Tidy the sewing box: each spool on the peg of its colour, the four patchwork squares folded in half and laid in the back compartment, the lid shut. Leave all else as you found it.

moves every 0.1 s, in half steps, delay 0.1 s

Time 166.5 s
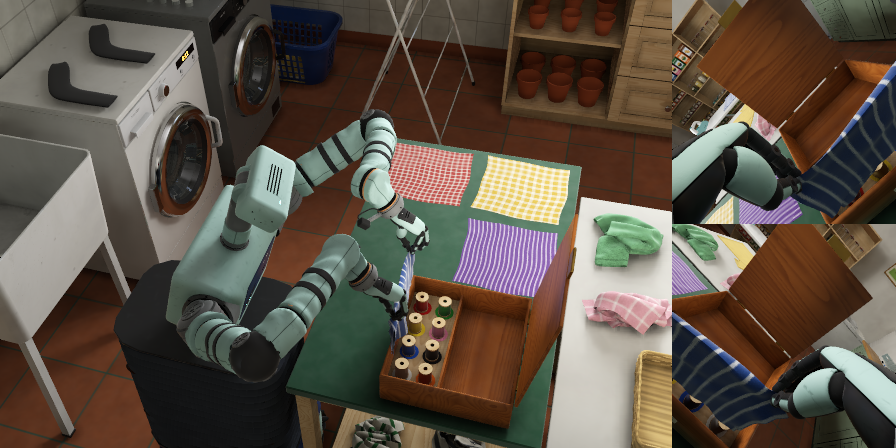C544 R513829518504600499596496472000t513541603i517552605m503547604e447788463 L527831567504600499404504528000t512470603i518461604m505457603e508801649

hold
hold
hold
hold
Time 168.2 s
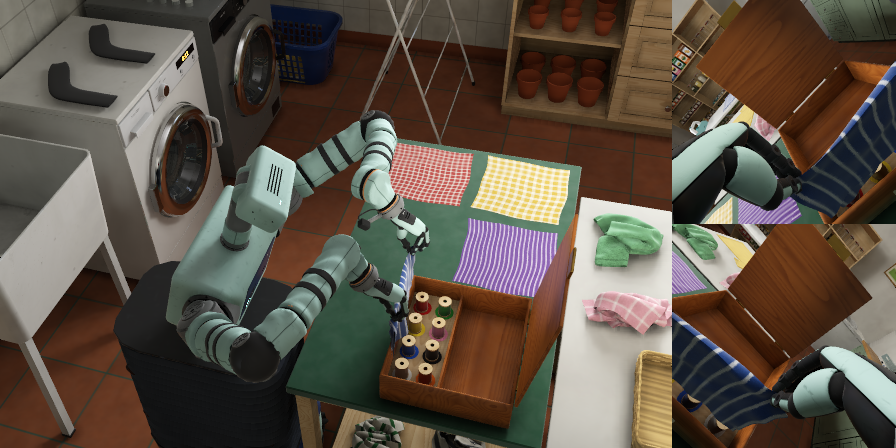C544 R513829518504600499596496472000t513541603i517552605m503547604e447788462 L528831567503600499404504528000t512470603i518461604m505457603e508801648

R532498489 L532496489
R535498488498500496500 L535498488499500497500
R536496486 L537498489499500495500
R536496486500502496500 L538496487499502495500
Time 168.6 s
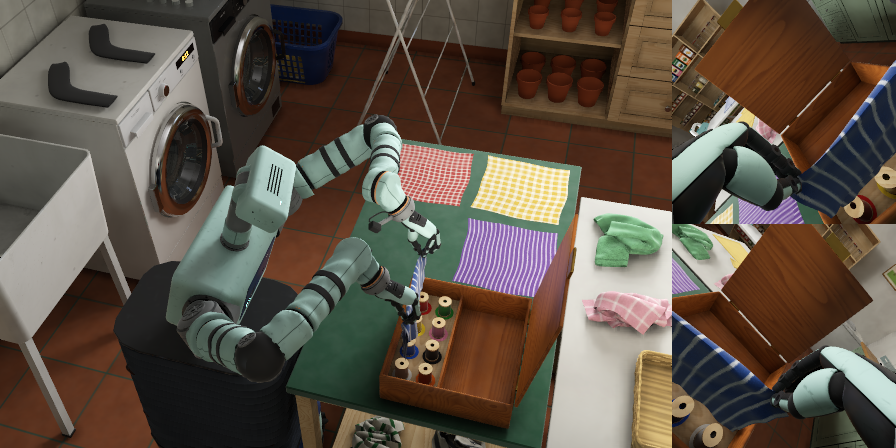C544 R520829516505600498596495472000t513541603i517552605m503547604e449789463 L535831565505600499404505528000t512470603i518461604m505457603e510803646

R538496487499502495500 L539498486499502495500
R539496486499500495500 L539498486
R541496485499500495500 L540498487498500496500
R541498485 L543496486499500495500
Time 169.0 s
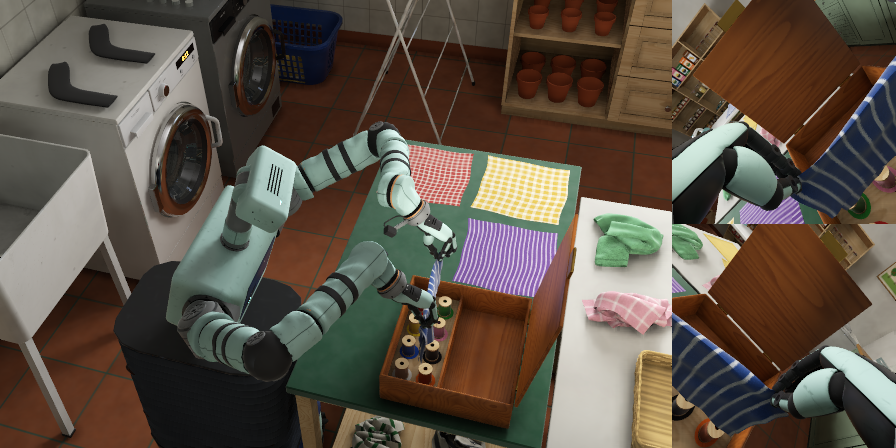C544 R530828512508600498595492471000t513541603i517552605m503547604e452791465 L544831562507600498405508529000t512470603i518461604m505457603e512807642

R543498486499500495500 L543496486499500495500
R544496484 L543498486499500495500
R544496484499502495500 L546498485497502493500
R546498485499502495500 L546496485497502493500
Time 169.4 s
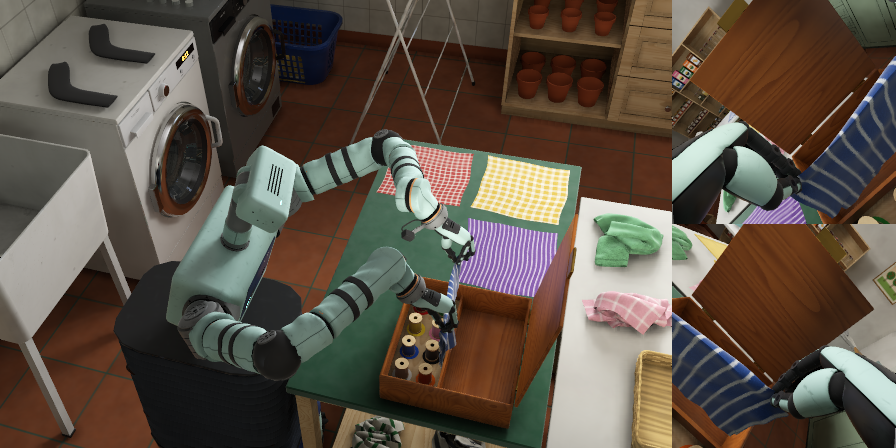C544 R540828509510599497595489471000t513541603i517552605m503547604e457793467 L555831558510599497405511529000t512470603i518461604m505457603e514810638

R546498485497500493500 L548498486499500495500
R547498484498500492500 L549498485498500492500
R550500483498500492500 L549498485498500492500
R550500483498500492500 L549500485498500492500
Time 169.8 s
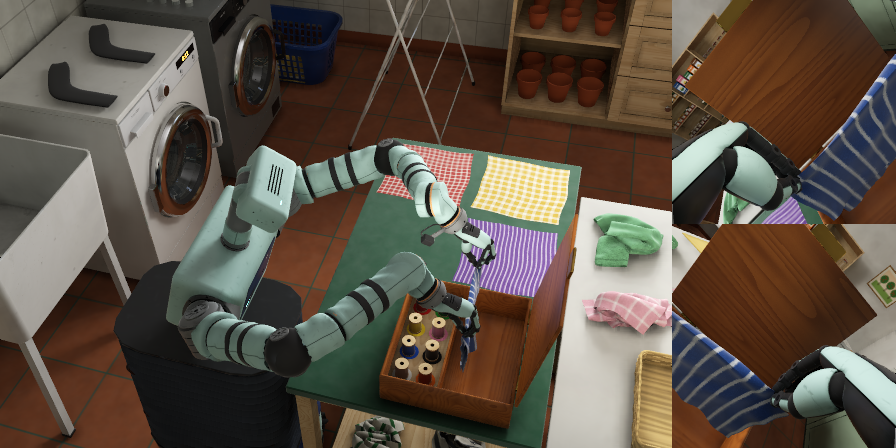C544 R551829505514599495594485471000t513541603i517552605m503547604e462795470 L566832555514599496406515529000t512469603i518461604m505457603e516813632

R549502485498500492500 L549502485496500491500
R545506487498500492500 L546504485496500491500
R537508489498500492500 L539508489498500492500
R529514490498500492500 L531512491498500492500
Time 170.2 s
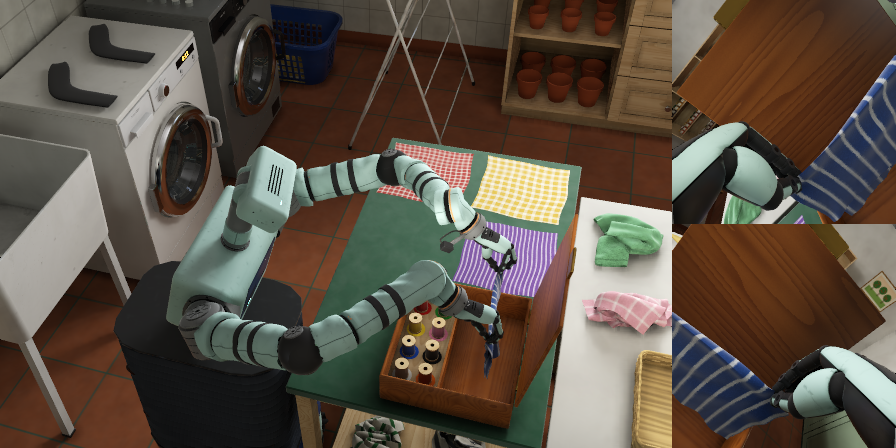C544 R563830502519598494594480471000t513541603i517552605m503547604e467799474 L578833551519598494406520529000t512469603i518461604m505457603e517816626

R524526491498500492500 L524526491498500492500
R520538493497500493500 L520538493497500493500
R516542496 L517542494499500495500
R511542497499500497500 L514542497
